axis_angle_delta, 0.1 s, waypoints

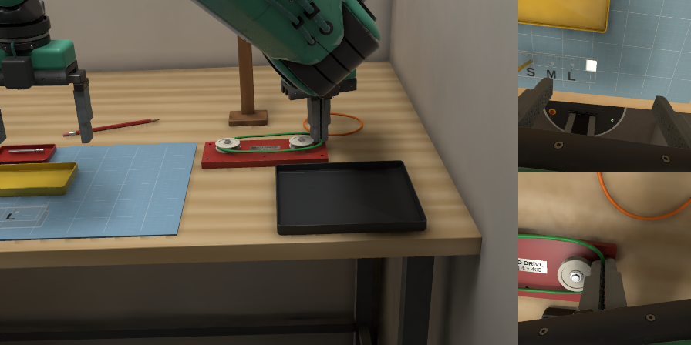R 718 -416 30, 0 -1 -100, 37 -93 1, 3. L 499 -49 127, 0 0 -100, 0 -100 0, 110. Camera -321 -423 476, 89 9 -44, 8 -100 -4

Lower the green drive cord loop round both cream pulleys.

right position: -0.4 -0.2 0.0; rotation: 0.00 0.01 -1.00 5.4; gripper: 0.0
left position: 0.0 0.0 0.0; rotation: -0.46 -0.89 0.02 0.1
